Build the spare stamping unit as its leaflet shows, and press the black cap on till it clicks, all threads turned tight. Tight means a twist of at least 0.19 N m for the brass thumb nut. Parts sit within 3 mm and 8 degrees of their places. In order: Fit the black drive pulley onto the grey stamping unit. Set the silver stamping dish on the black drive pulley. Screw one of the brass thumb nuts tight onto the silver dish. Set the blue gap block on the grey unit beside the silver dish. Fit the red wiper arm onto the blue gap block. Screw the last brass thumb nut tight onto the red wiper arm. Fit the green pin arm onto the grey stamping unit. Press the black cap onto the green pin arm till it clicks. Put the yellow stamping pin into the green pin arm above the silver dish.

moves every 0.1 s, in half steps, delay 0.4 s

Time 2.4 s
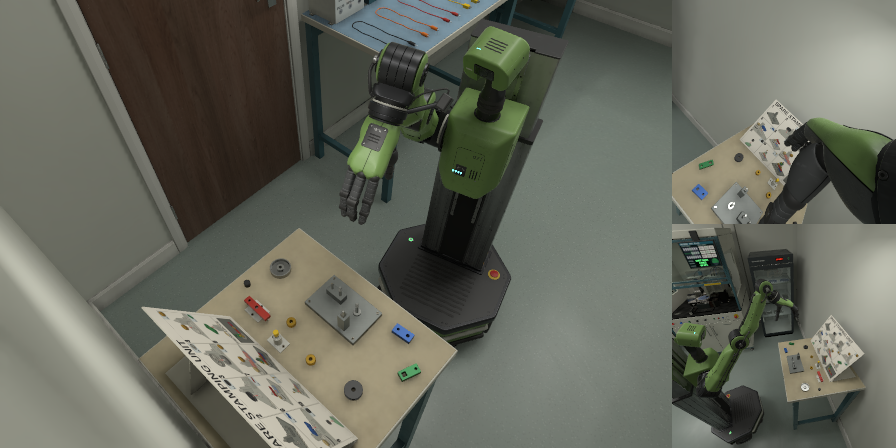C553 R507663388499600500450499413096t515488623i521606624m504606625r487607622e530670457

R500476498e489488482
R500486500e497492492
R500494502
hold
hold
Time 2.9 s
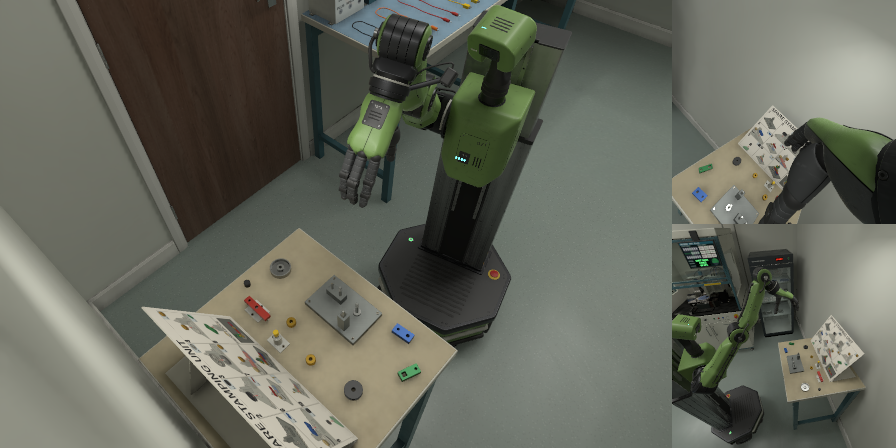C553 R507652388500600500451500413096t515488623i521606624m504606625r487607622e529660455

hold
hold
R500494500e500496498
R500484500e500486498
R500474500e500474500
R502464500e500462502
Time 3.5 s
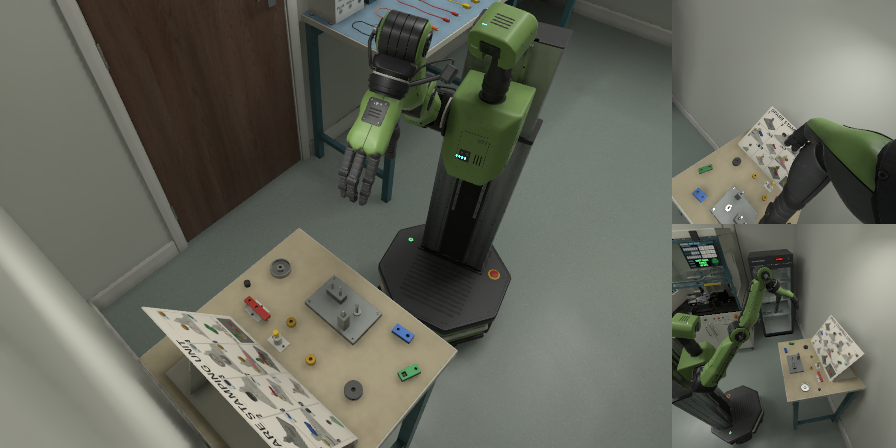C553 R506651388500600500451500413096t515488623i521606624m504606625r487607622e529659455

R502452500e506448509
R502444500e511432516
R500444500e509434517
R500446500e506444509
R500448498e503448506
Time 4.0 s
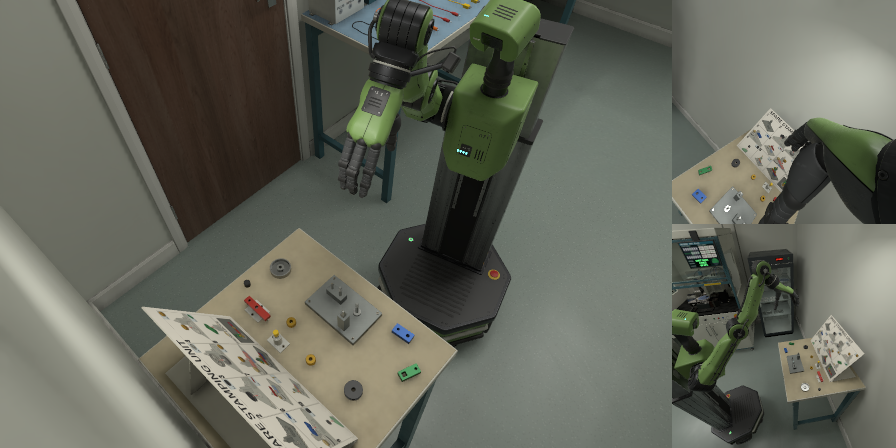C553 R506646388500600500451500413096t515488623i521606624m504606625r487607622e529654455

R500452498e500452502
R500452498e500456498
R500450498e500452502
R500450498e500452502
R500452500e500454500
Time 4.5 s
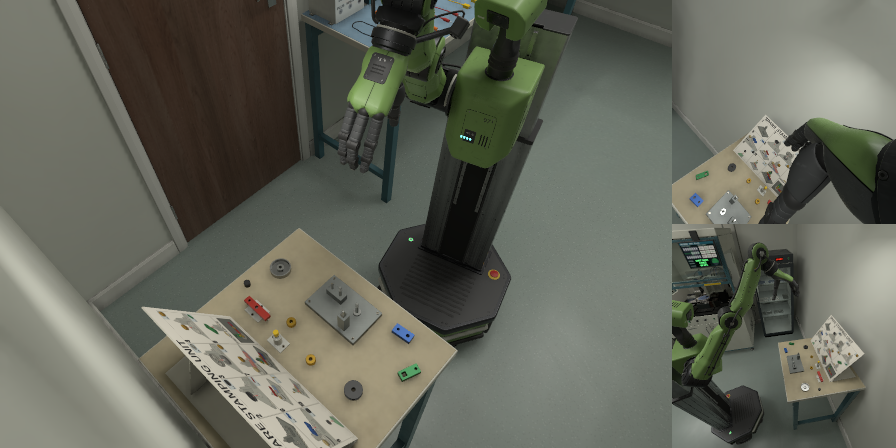C553 R507632388499600500450499413096t515488623i521606624m504606625r487607622e530638457

R500454500e498456498
R500452498e500454500
R500450498e500452502
R500452500e500454502
R500452500e500454500
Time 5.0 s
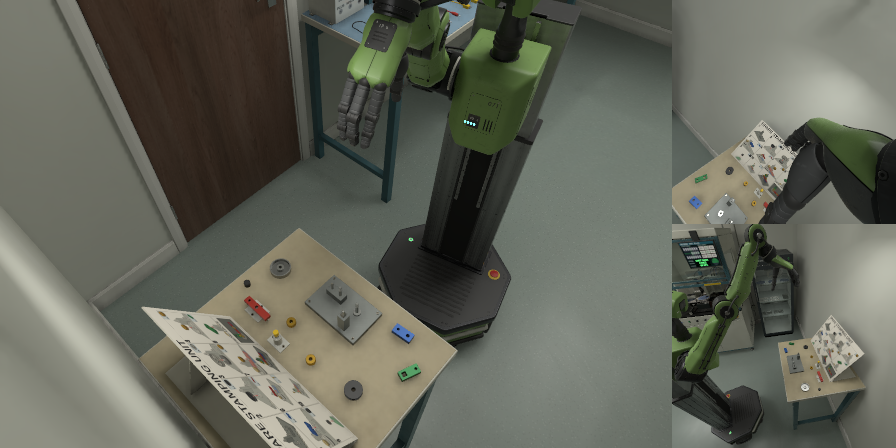C553 R507620388499600500450499413096t515488623i521606624m504606625r487607622e530626457

R500452498e500454500
R500452498e500456500
R500458500e494466491
R500468500e488482480
R500480498e491490485
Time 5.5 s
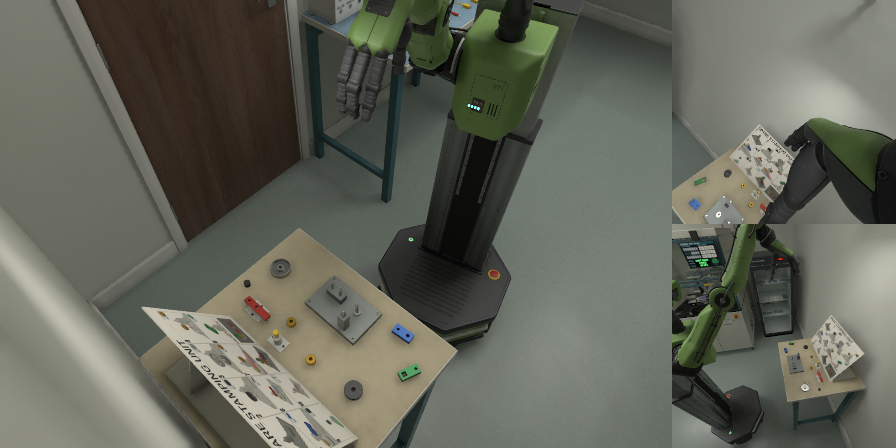C553 R507606388499600500450500413096t515488623i521606624m504606625r487607622e530613457

hold
hold
hold
hold
hold
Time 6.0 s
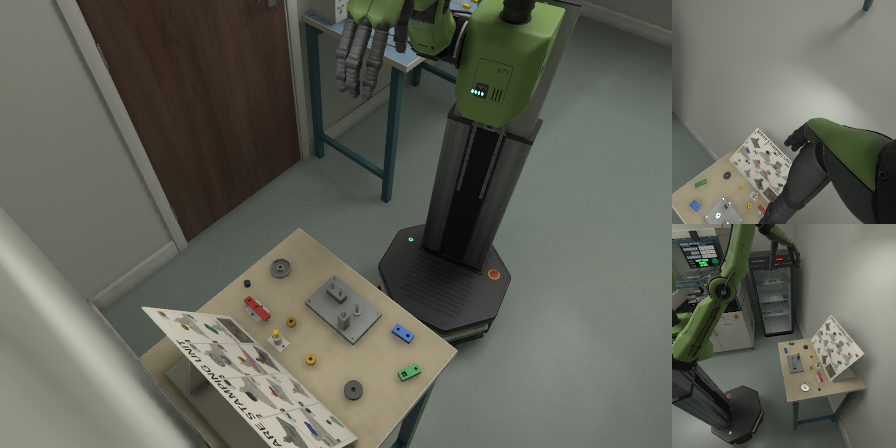C553 R506598388500600500451500413096t515488623i521606624m504606625r487607622e529606454

R500498500
B499500507
B497500522
B495500539
R506500497 B493500554
R508500497 B492500564
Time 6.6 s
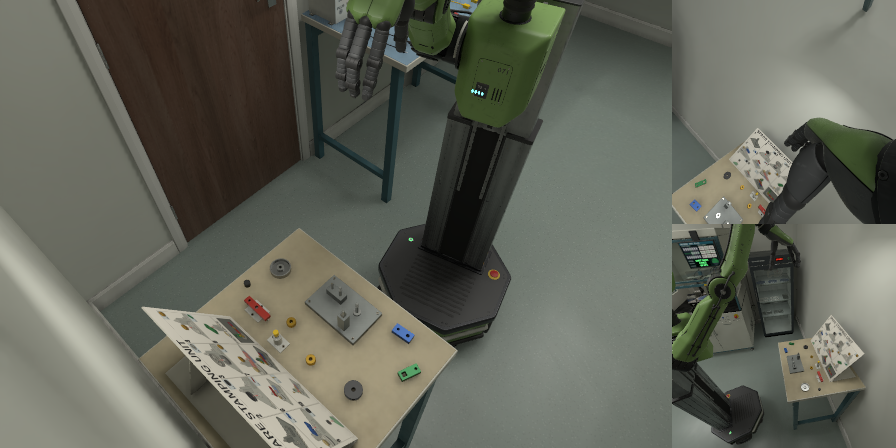C553 R506598388500600500451500413096t515488623i521606624m504606625r487607622e529605454

B491499572
R502498502 B491499574
B491499571
B492499563
B493500553
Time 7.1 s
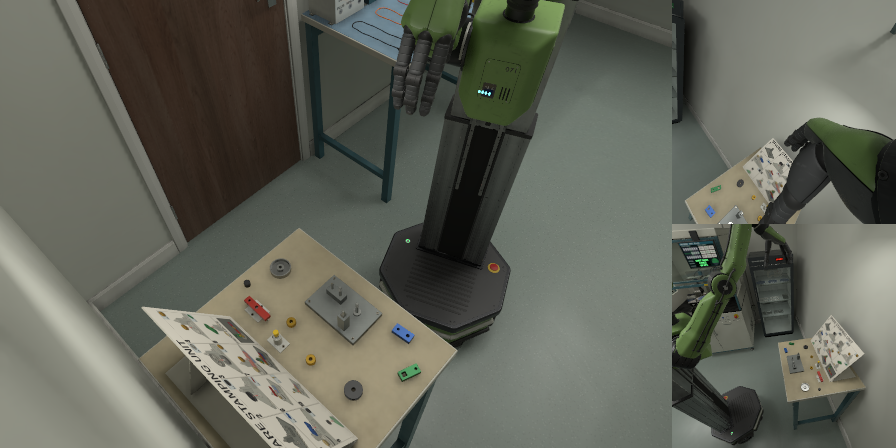C553 R523598380500600500461500408096t515488623i521606624m504606625r487607622e538606448

B495500538
R496500501 B497500522
hold
R494500499
hold
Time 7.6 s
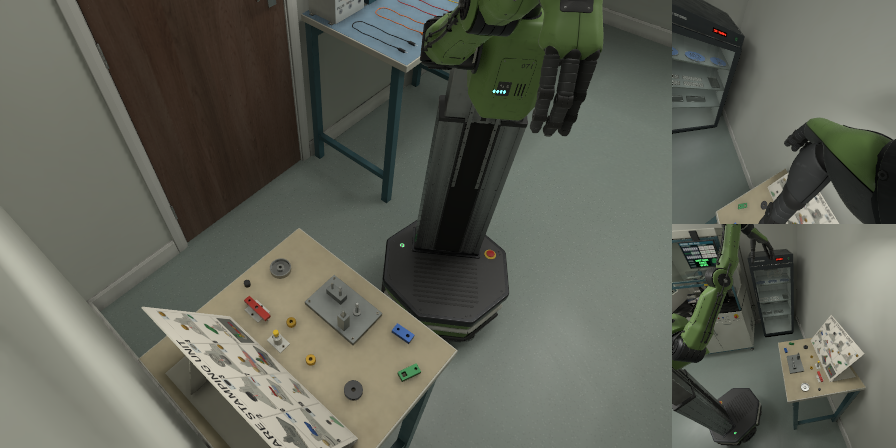C553 R562598371500600500487500401096t515488623i521606624m504606625r487607622e557605440

hold
hold
hold
Ri499500500m500495500r500499500
Ri497500500m500471496r500482501
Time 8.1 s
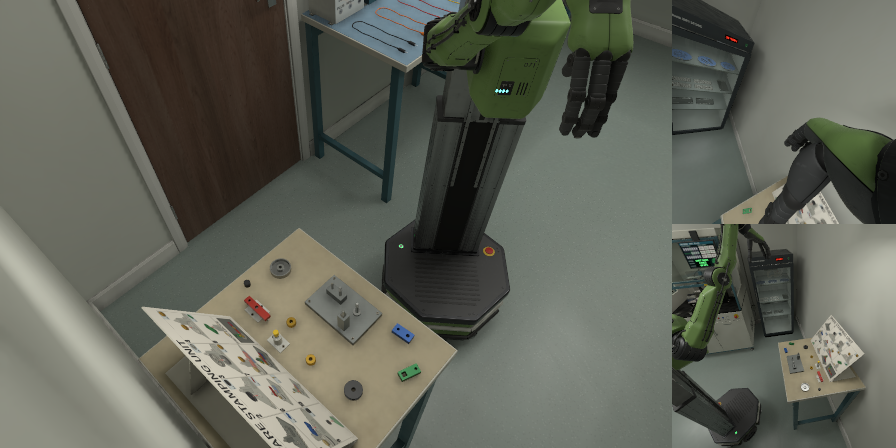C553 R567598370500600500491500400096t515488623i521606624m504606625r487607622e560605440

Ri495500500m501446477r501452490
Ri495500500m502447460r502437461
Rm502468455r502455449
hold
Rm500499489r501498480
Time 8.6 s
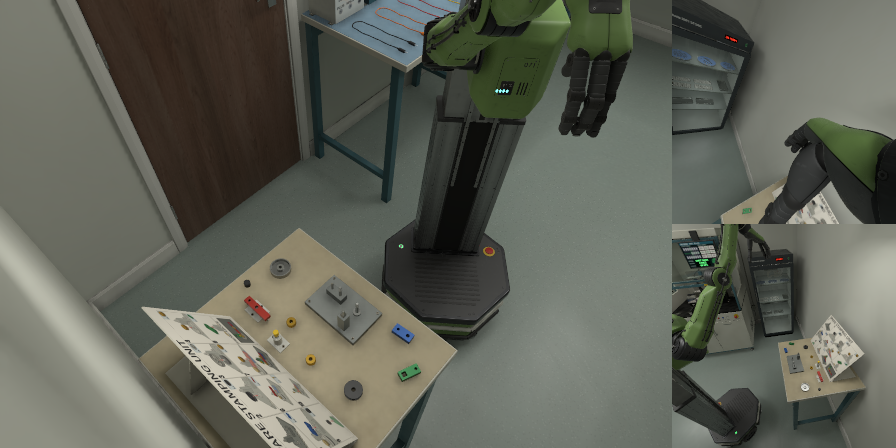C553 R567598370500600500491500400096t515488623i520606624m504597625r487602622e559605440

Rm500499496r500500492
Rr500500495
hold
hold
hold
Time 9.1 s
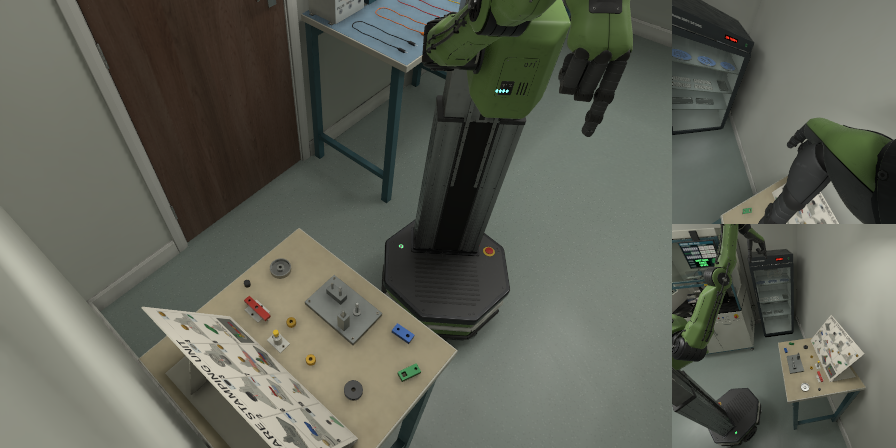C553 R567598370500600500491500400072t515488623i515605624m506544576r490540572e560605440

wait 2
R490520489504498501500t500503501i500492502
R478544477509496503500t500511502i500483502
R463574464515492504500t500511501i500484501
R454594453517490505500t500513500i500489500
R451604451517488505500t500510500i500491500
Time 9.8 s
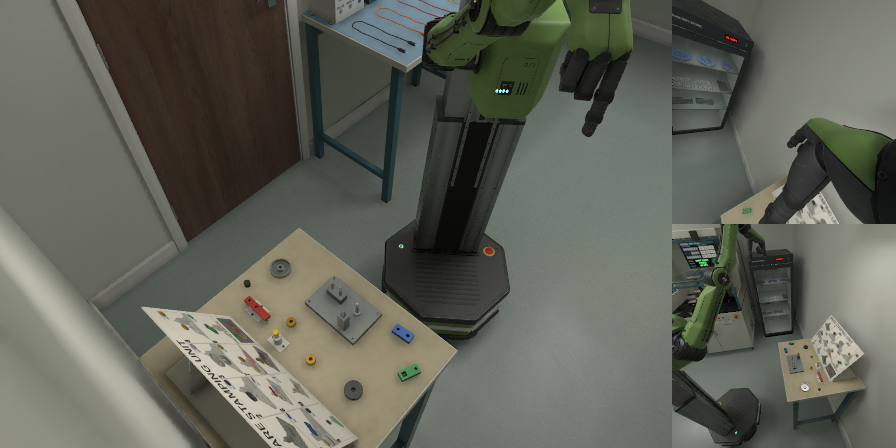C553 R567598370500600500491500400071t515488623i515605624m506543574r490540566e560605440

R452606455515488506500t500511500i500495500
R455606459511488506500t500506500i500496500
R453606461509488505500t500504500i500498500
R453606461509488505500t500503500
R451608464507490507500t499500500
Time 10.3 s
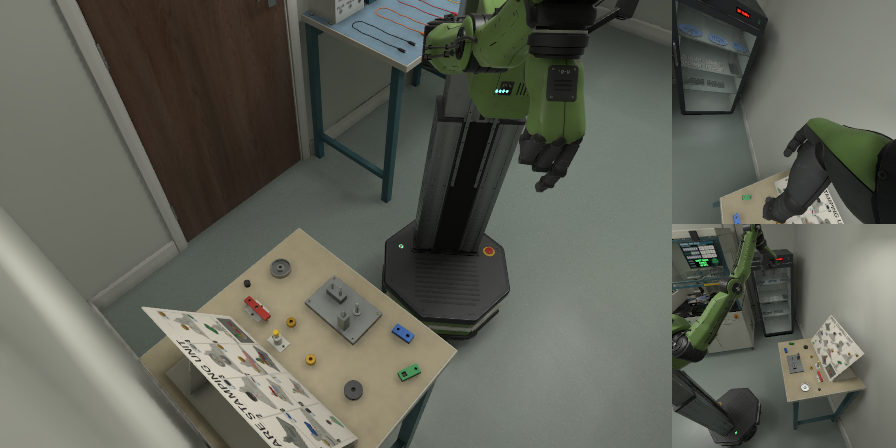C553 R556619360496599513499513401044t515505625i515584626m506543574r490540566e554617431

R454608467505488507500t500510499i500489499m500500499r500500499
R454608469503488508500t500502500i500499500m500501500r501500500
R455608471501490508500t501509499i501492499m500500499r500500499
R455610471497490509500t500497500i500505500m500500501r500500501
R453612473495490509500
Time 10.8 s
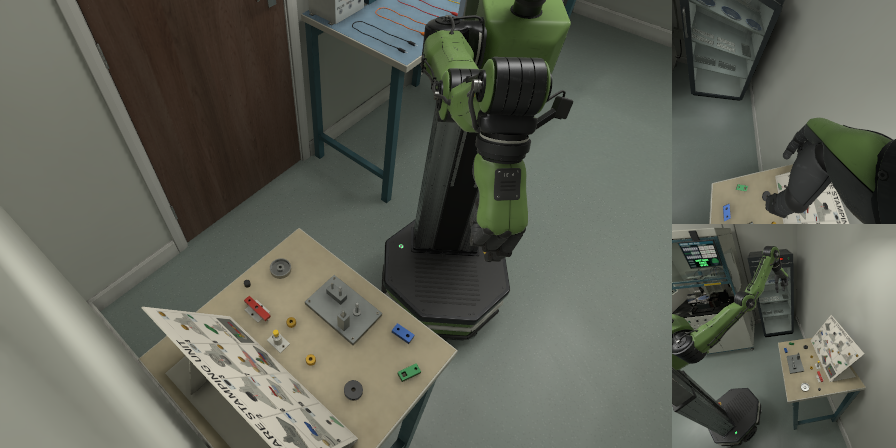C553 R545645352490597520508521403037t515511625i515581626m506543574r490540566e548637422

R453610475496490511500
R454610479496490511500
R454610479494490513500i500501500
R454612481490490514500
R455612483490490514500
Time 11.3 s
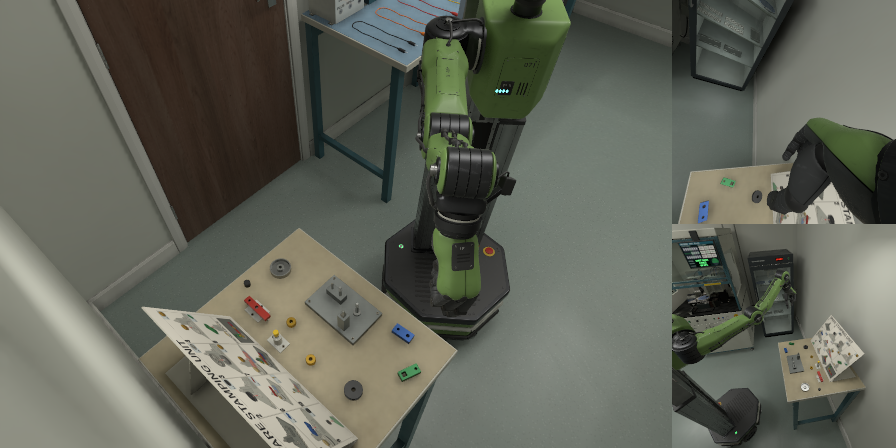C553 R531676343480596519516522404032t515514624i515579625m506543574r490540566e542659419

R455614485489490516500
R455612485487490516500
R454614490485488519500
R454612492483488519500
R455614495483488521500
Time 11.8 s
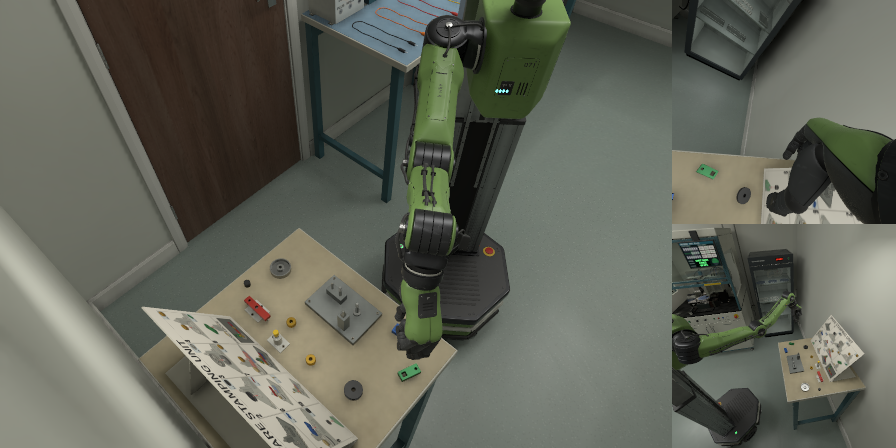C553 R520703339468594511522519404034t515512624i515580625m506543574r490540566e537680421

R455616499481488521500
R458616505480488524500
R461612509478488524500
R467592510479490520500
R477568510484492515500
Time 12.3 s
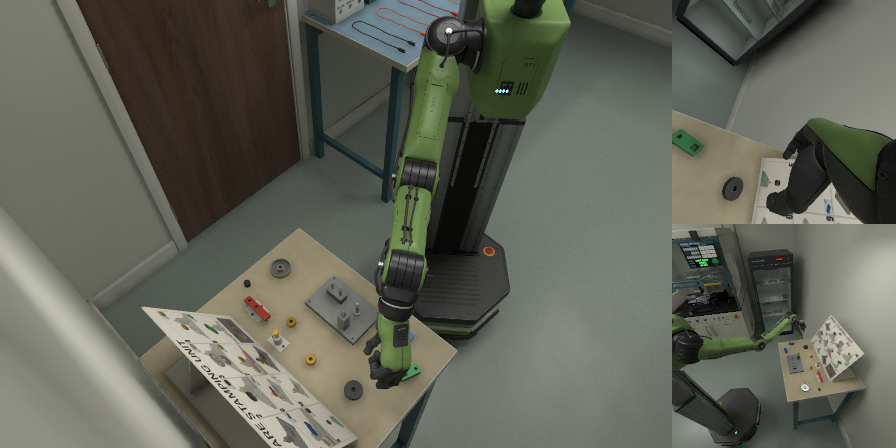C553 R506735335451587493530510405034t515512624i515581625m506543574r490540566e533700429

R489534506491494510500
hold
R500498500498500500500
hold
hold
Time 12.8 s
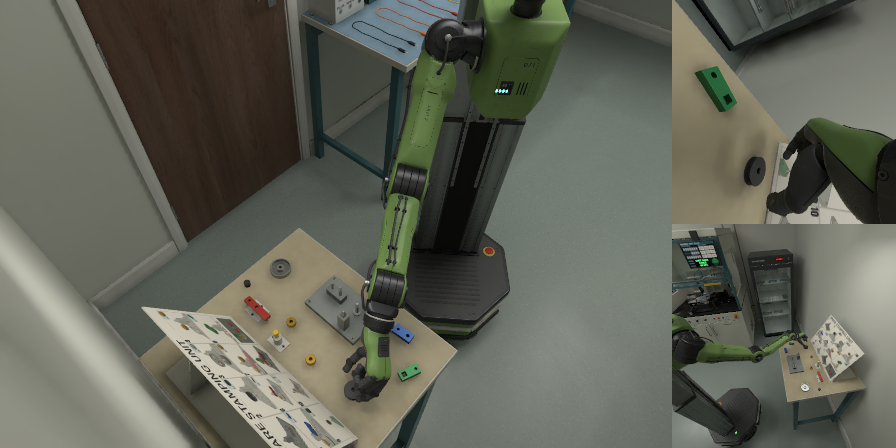C553 R497758337439575475538501408034t515512624i515581625m506543574r490540566e531715440

hold
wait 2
R504520499
R506538501500498500500t500505500i500496500
R506546501i500495500
R502536502t500505500
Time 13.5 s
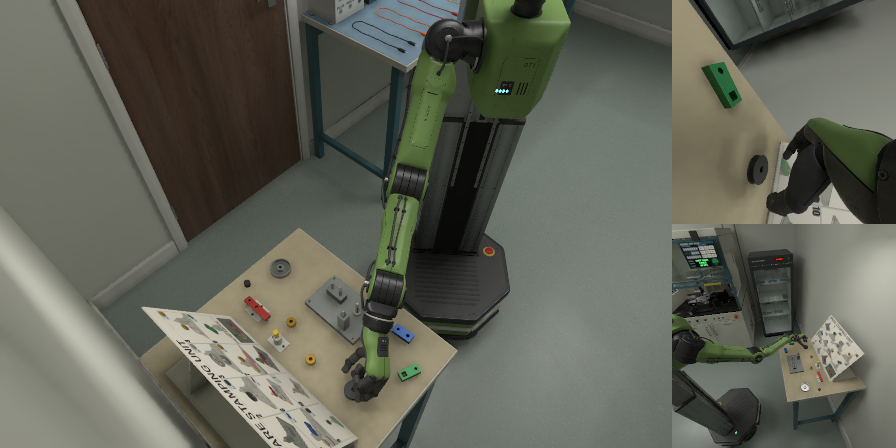C553 R497759337438574474538500408034t515512624i515581625m506543574r490540566e531717442

R502520500t500504500i500495500
R502508500t500504500i500495500
hold
Rt500504500i500495500
Rt500503500i500497500r500500499
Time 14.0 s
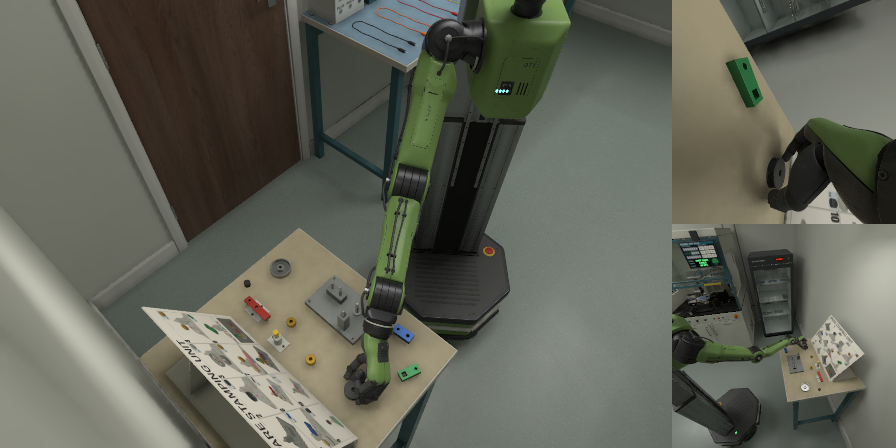C553 R497767337438574474539500408027t515517624i515576625m506543574r490540566e532716441

Rt501509498i501491498m500500498r500500497
Rt501516497i501485497m500500497
Rt502517496i502484496m500500497r500500497
Rt501512498i501489498m500500497r500500497
Rt501507499i501494499m500500497
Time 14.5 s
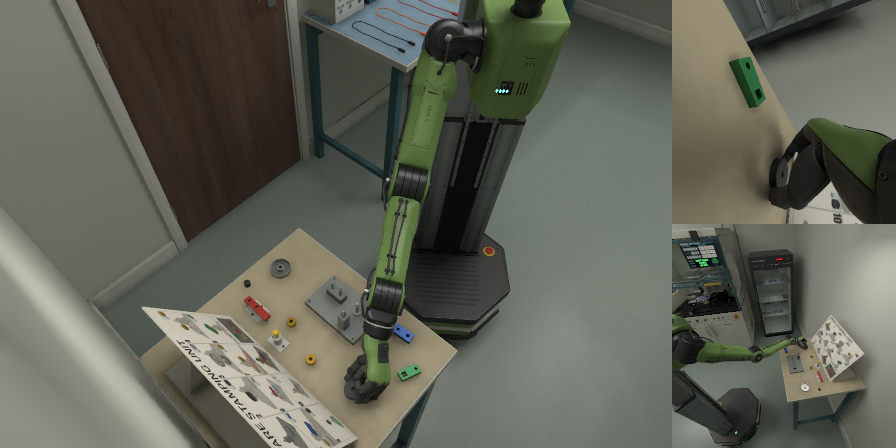C553 R498767337439574473539500408023t515520625i515572626m506543574r490540566e532716441

Rm500500497r500500497
Rm500500497r500500497
R502500500m500500497
Rm500500497r500501498
hold
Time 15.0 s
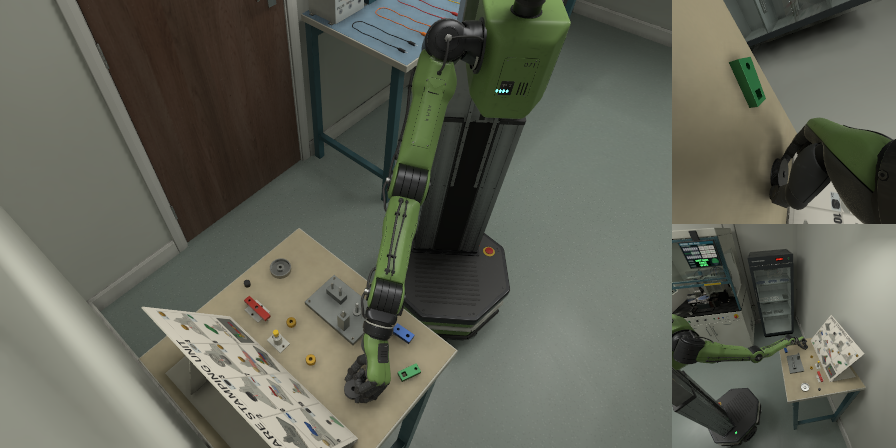C553 R498767337439574473539500408020t515522624i516571625m506544569r490540561e532716441

Rm500501498r500501499
R501490506
R501470516r500501499
R502452534500502500500
R503444554500504500500
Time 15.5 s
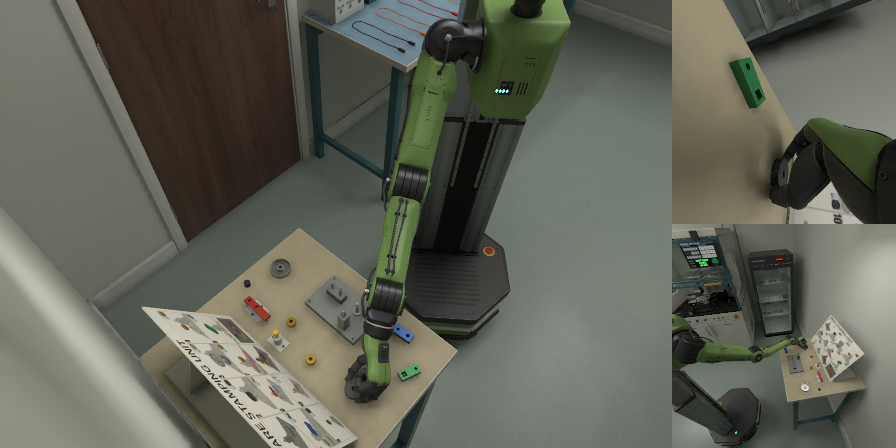C553 R498767337439574473539500408021t515521624i516571625m506544566r490541558e532716441

R504440570500506500500t500508499i500492499m500500499
R503430577500506502500t501510498i501490498r500501499
R503422577500506502500t501512498i501488497
R503420579500508502500t501514497i502486496
R502430583500508500500t501516497i502485496
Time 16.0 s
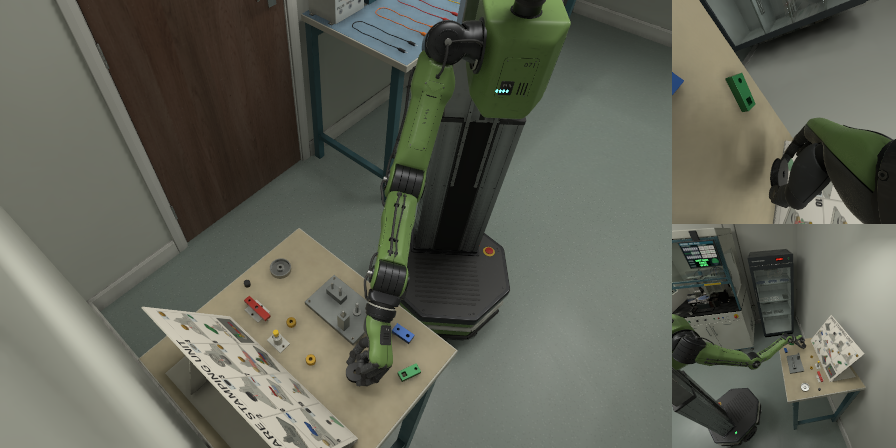C553 R499758345438574475538500407021t515521624i516571625m506545564r490542557e531724449

R503458591500508500500t501517496i502485496m500501499
R501494591500506502500
R501536579500502502500
R500562559
R500562536500498500500
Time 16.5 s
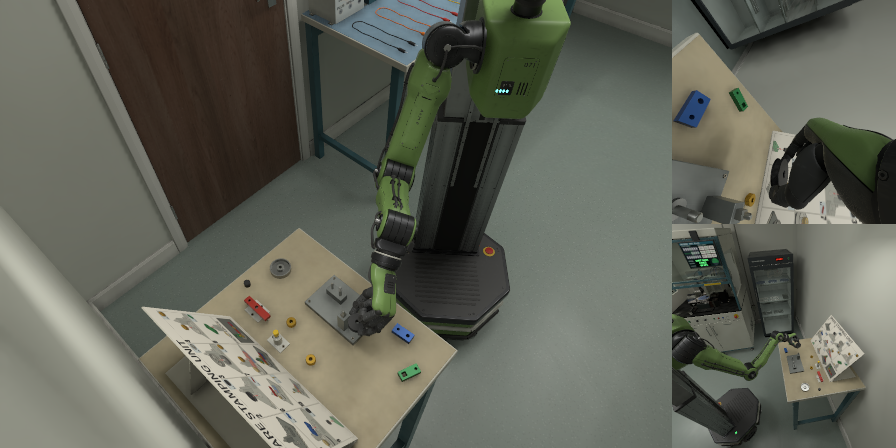C553 R500740364436573477533500406020t515522624i516570625m506545563r490543556e526732463

R499542520
R501520508
hold
R502500500
hold
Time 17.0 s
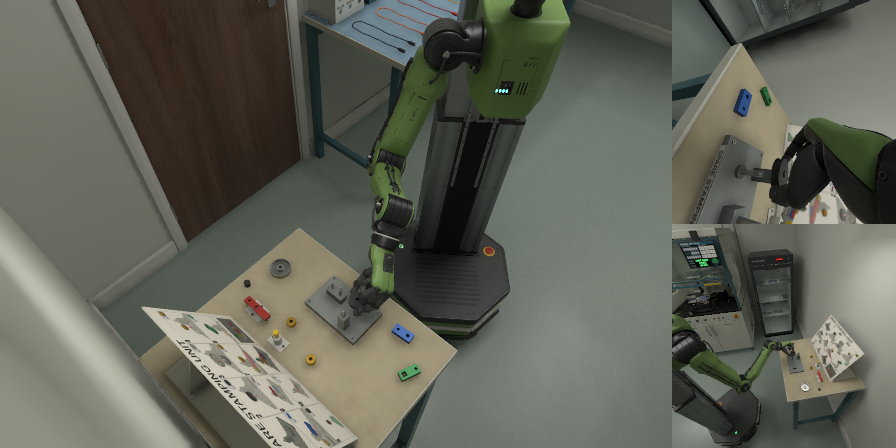C553 R501749382435573478532499405021t515522624i516570625m506546563r490543556e522739482

R500500500
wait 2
R500508502499496504500
R500516502497492507500
R501520504
R500518502
R500512500500498500500
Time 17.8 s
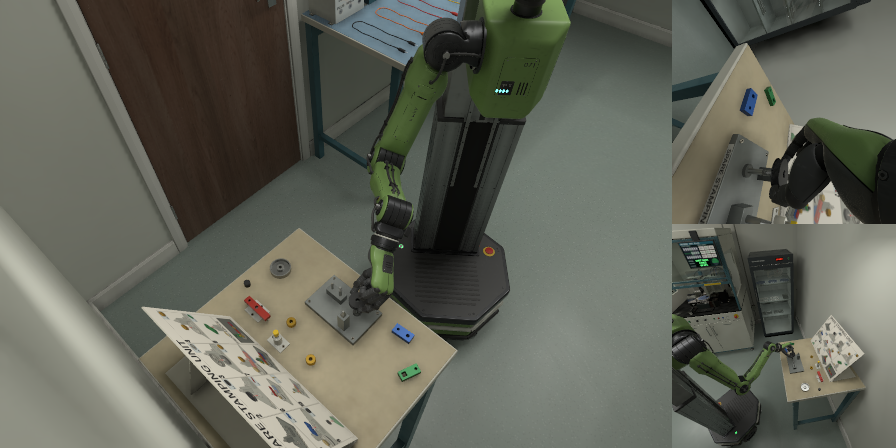C553 R501751383435573478532499405021t515522624i516570625m506546563r490543556e522739484

hold
hold
hold
R502504500
R500508500500500498500
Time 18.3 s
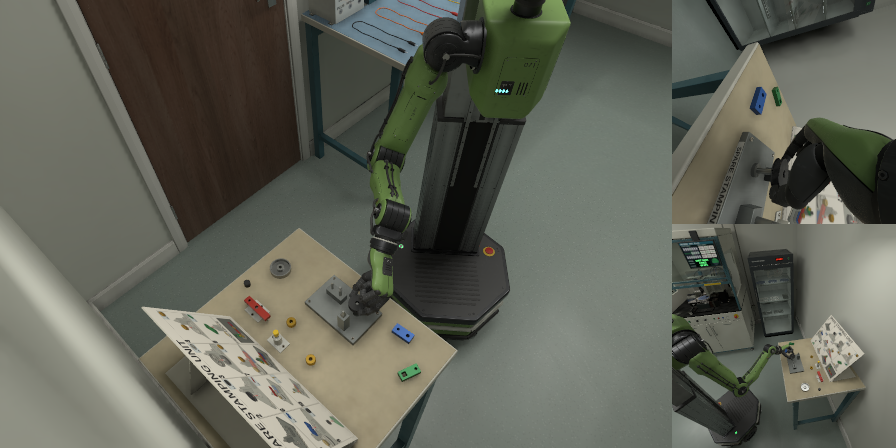C553 R501755383434571474536499407021t515522624i516570625m506546563r490543556e523740487

R500510498
R498508498
R502506500
R502506500
R502508502
R502510502
